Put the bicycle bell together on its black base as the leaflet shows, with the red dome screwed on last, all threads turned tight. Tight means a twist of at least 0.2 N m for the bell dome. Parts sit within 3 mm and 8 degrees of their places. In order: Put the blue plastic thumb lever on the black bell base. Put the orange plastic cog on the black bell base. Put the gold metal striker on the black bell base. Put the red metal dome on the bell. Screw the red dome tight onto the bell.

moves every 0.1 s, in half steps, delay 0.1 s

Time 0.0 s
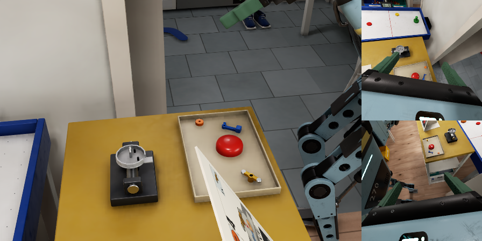C537 R539574551508566425401498487110e555594640 L521575431426564521528500596110e601600392

hold
B499502500
B498507500
B497513500
B495519500
B493525501
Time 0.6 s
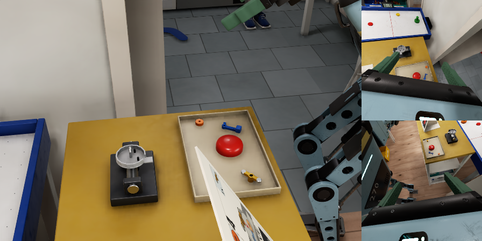C537 R540574547508565425401498487110e556594637 L522574427426564521528500596110e601600389

B491530501
B491533500
B491534500
B490534500
B490533501
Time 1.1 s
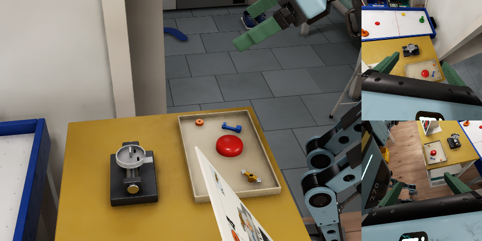C537 R542574529509566425401498487110e559594621 L525575409426564521528500596110e604600372

B491531501
B493528501
B494523500
B495517500
B497510500
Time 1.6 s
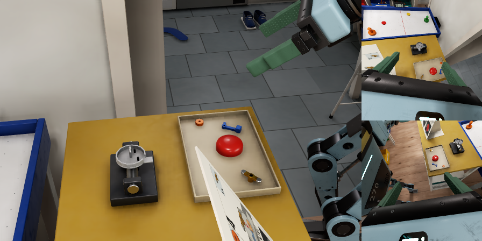C537 R545574513509566425401498487110e561594604 L528575393426564521528500596110e608600356

hold
hold
hold
hold
hold
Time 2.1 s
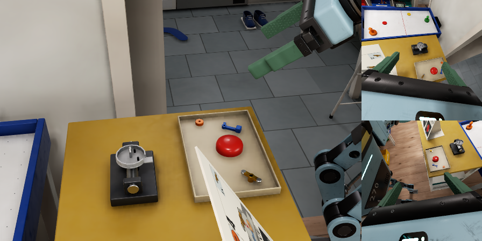C537 R545574512509566425401498487110e562594602 L528575392426564521528500596110e608600354

L497516511499500496460
L491534531497502491460
L484556548496502487460
L480570560495502486460
L478578567493502484460
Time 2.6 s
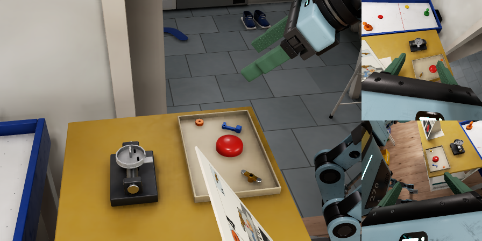C537 R545574512509566425401498487110e562594602 L526584400431570520529500596072e608598353

L481582570493504481462
L487584573493504481500
L492584573493502481500
L502586572493502481500
L509586571495504480500e441368534
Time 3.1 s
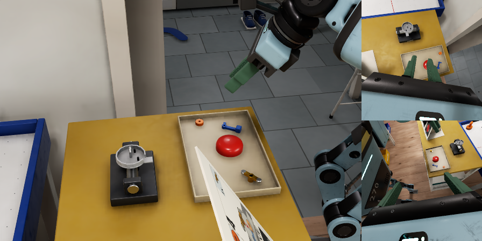C537 R545574512509566425401498487110e562594602 L522606419445582517531502595027e604576351

L516584573495504480500e421394547
L522584573495504480500
L526582572495504483500
L528580567495504483500
L524574557496502484500
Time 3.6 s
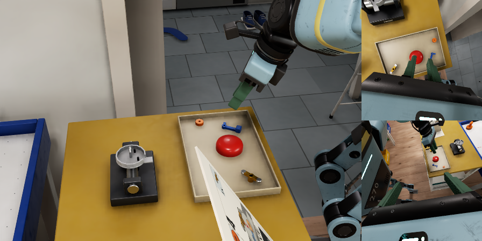C537 R545574512509566425401498487110e562594602 L528630438461591513535501594027e582549365

L517566544498502489500
L511550526
L505534511500502497500
L503520503
L500508500500500500500
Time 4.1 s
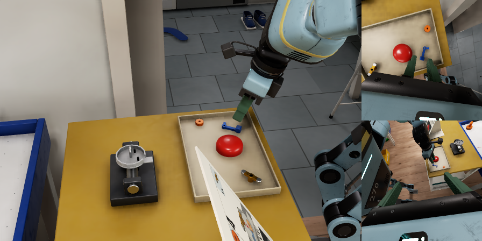C537 R545574512509566425401498487110e562594602 L531644447469594512536500593027e565549377

hold
hold
L500500500
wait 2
L500514503500502500500
L501530504500504500500
L501538504500506500500
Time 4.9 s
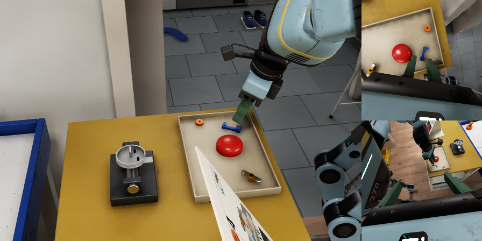C537 R546574512509566425401498487110e562594602 L531645447469594512537500593027e564550378

L501538504
L500532503500502500500
L499524501500502500500
L500514500
hold
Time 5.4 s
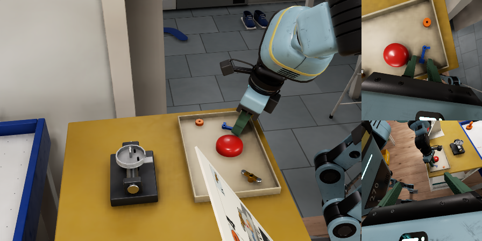C537 R545574512509566425401498487110e562594602 L531654448469594513540500592027e560556380

hold
L500500500500500500496
hold
L500500500500500500496
L500500500500500500496
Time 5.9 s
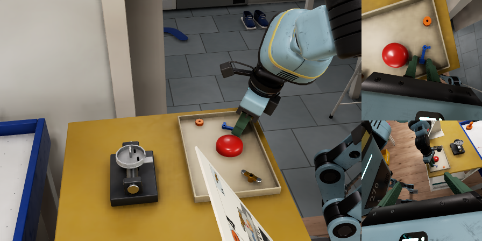C537 R545574512509566425401498487110e562594602 L531655448469594514540500592023e559556380

L500500500500500500496
L500500500500500500496
L500500500500500500496
L500500500500500500496
L500500500500500500496
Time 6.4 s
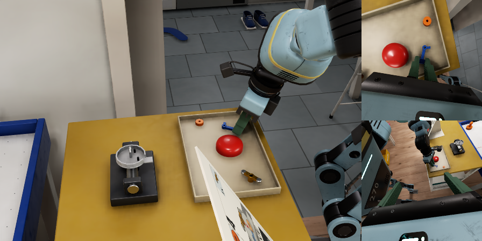C537 R545574512509566425401498487110e562594602 L531655448469594514540500592013e559556380

hold
L500500500500500500496
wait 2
L500480500
L496462496500498500500
L479448481500492500500
L459446462499486499500
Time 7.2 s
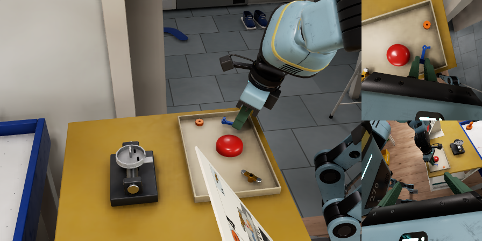C537 R545574512509566425401498487110e562594602 L531650447469594513539500592013e561553379

L441450449499480499500
L431458439499476499500
L427464434500474500500
L427464434500474500500
L427464434500474500500
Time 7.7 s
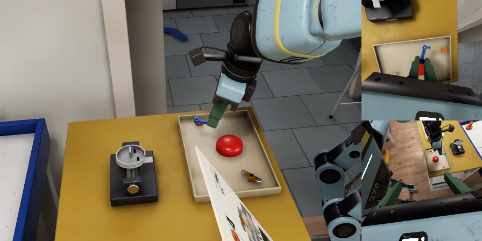C537 R545574512509566425401498487110e562594602 L513637432468594506519500598013e570548374

L427464434500474500500
L427466434500474500500
L428468436499474501500
L437478442499476501500
L446488449499480501500
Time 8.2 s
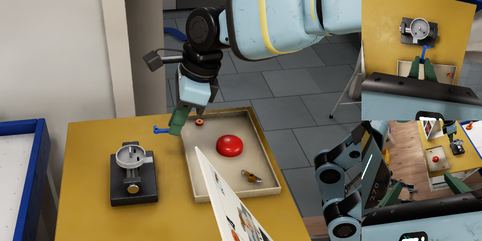C537 R545574512509566425401498487110e562594602 L494628414467594499495500600013e571547373

L466504469500488503500
L485518487
L496516496499498501500
L499506499
hold
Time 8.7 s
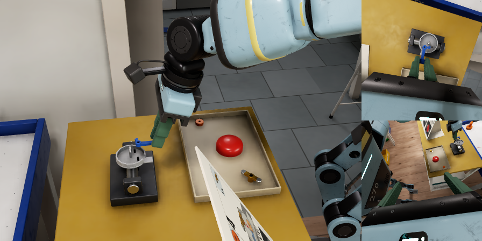C537 R545574512509566425401498487110e562594602 L487630408466594495487500599013e568548375

hold
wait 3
L497516503500502500500
L494530503
L496532501
L497526500
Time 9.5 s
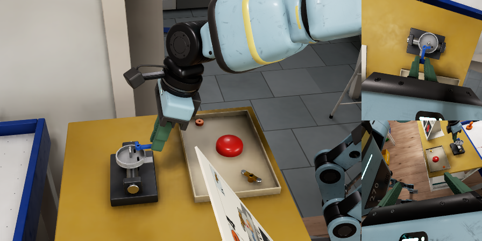C537 R546574512509566425401498487110e562594602 L487633409467594496488500599013e566549376

L500516500
hold
L500502500
hold
hold
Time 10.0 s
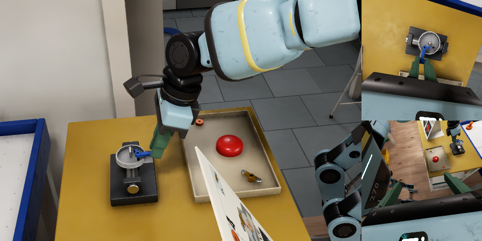C537 R545574512509566425401498487110e562594602 L487637409466594496488500599013e565550377

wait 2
L500504503
L500510503
L500514500
L500514500
hold
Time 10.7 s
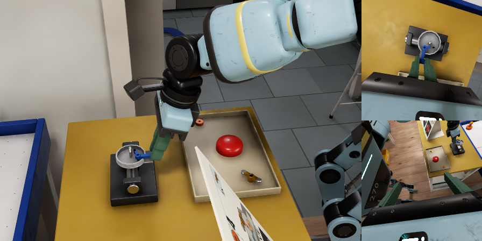C537 R545574512509566425401498487110e562594602 L487639409466594496488500599013e564551377

L500504500
hold
hold
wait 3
L500502500501500499510
hold
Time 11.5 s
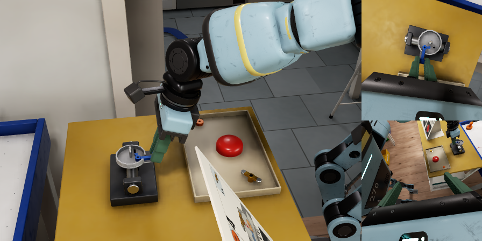C537 R545574512509566425401498487110e562594602 L486640409466594496488500599013e564551377

hold
hold
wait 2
L500482500
L503464503500504500503
L509460521499520499500
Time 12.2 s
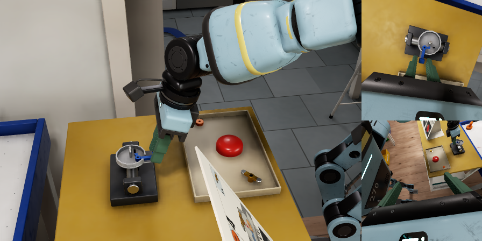C537 R545574512509566425401498487110e562594602 L486638409467594496488499599023e564551377

L519470543499536496500e510496493
L527486557499548496500
L531504565500556494500
L531514567500560494500
L531518567499560496500
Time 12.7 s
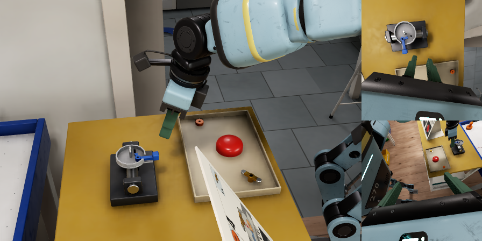C537 R545574512509566425401498487110e561594602 L493634422471595508527500596026e566550376

L533516567500560497500
L533516567503560500500
L532516566504560502500
L532516566504558502500e483520508
L532518566506558503500e483522508
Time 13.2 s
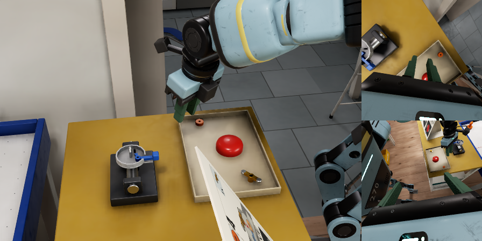C537 R545574512509566425401498487110e561594602 L502638440481595523575499567026e563552378

L529520563506556503500e481524509
L528524556506550503500
L524526549506542503500
L515528530504526502500
L505526511501512501500
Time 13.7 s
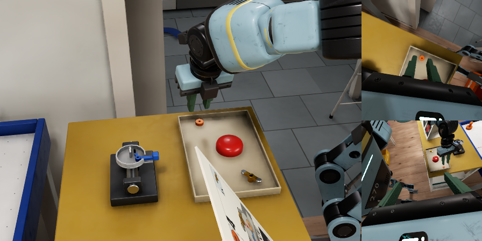C537 R545574512509566425401498487110e561594602 L509644456491594533596500527026e557558381

L503518503
hold
hold
hold
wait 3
L499516501
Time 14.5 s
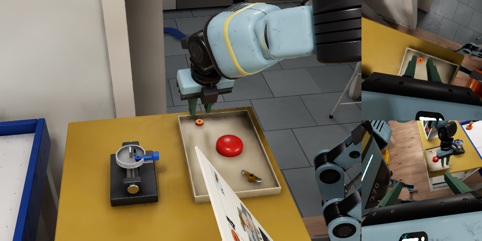C537 R545574512509566425401498487110e561594602 L510647456491594534597500524026e556560382

L499530501
L497534500
L497526500
L500516500
hold
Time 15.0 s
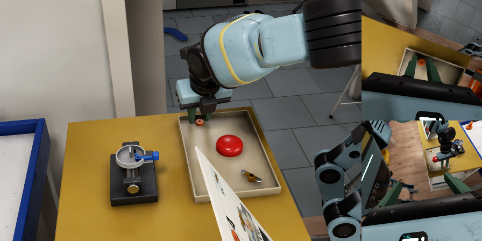C537 R545574512509566425401498487110e561594602 L509654457492594534597500524026e554563384

hold
L500500500500500500496
hold
L500500500500500500496
hold
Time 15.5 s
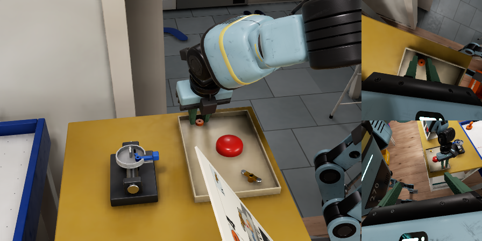C537 R545574512509566425401498487110e561594602 L509654457491594534597500524018e554563384

L500500500500500500496
hold
L500500500500500500496
L500500500500500500505
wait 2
L500480500
L496458496500502500500
L480444473500508500500
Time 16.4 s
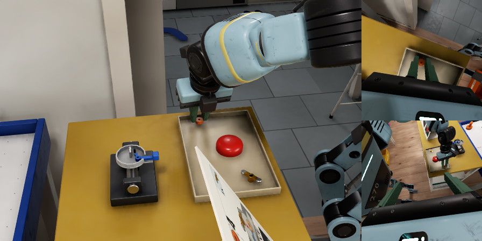C537 R545574512509566425401498487110e561594602 L509651456491594534597500524017e554562384

L461444446500514500500
L445450430501518499500
L439458423500520500500e510516482
L437462419500520500500e500516492
L437464419500520500500e493510504
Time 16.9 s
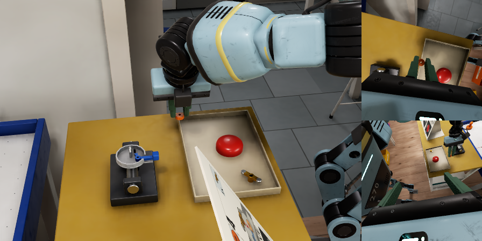C537 R545574512509566425401498487110e562594602 L496638440496594535600500510017e559562378

Re499502499 L436464420500522500500e484510515
L436464420499522501500e477510525
L440472425499520501500e471512533
L450486435500516500500
L466504458500510500500
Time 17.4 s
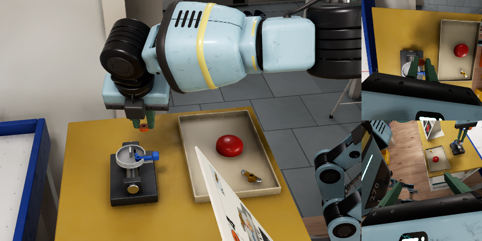C537 R545574512509566425401498487110e561594601 L480629419503593535600500491017e554566383

L484520480499506501500
L493516493
hold
L500502500
hold
hold
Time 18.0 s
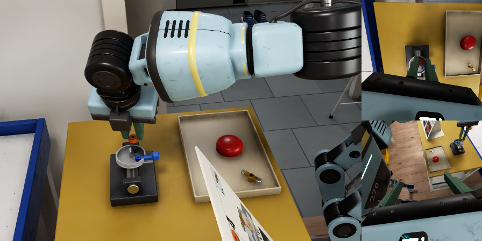C537 R545574512509566425401498487110e562594602 L476632415504594535599500487017e550569387

hold
hold
L500514500
L501528499
L501530499
L500520500
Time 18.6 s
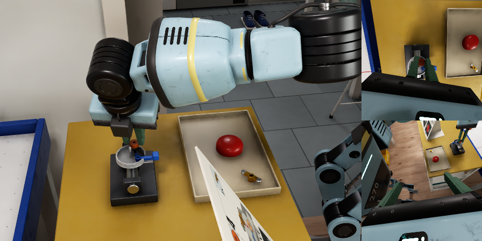C537 R545574512509566425401498487110e562594602 L477635415504594535599500487017e550570387

L500514500
L500510500
L500508500
L500504500
hold
hold
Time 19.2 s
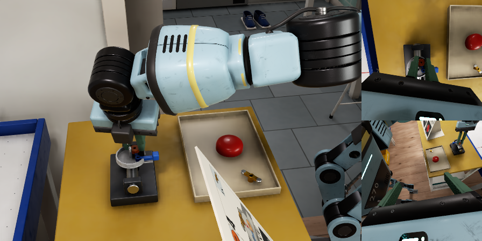C537 R545574512509566425401498487110e562594602 L477639415504594535599500487017e550572388

hold
hold
hold
L500502500500500500510
L500502500500500500508
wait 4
L500482500
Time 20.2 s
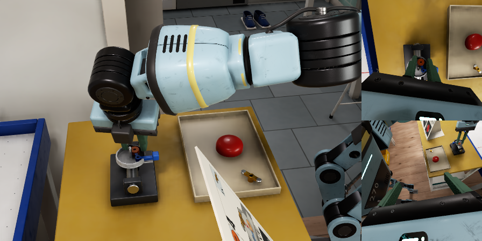C537 R546574512509566425401498487110e562594602 L477639415504594535599500487025e550572388

L504464499500498500500
L527458497497486500500
L557472493496472498500
L574490491497464500500e576478417
L577506491497462500500
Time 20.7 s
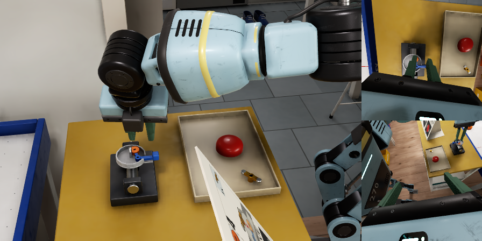C537 R545574512509565425401498487110e562594602 L482631414501594533600500498025e557565380

L575514492499462499500
L577516494499462499500
L579518494497462497500
L579516494499462499500
L578516492500462500500
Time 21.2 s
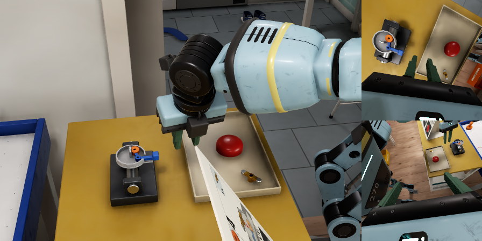C537 R545574512509565425401498487110e562594602 L503634412490595529594500533025e577565363

L577518491501462499500
L577518491501462499500
L575520492500462500500
L569524495501464501500
L560528493501470501500
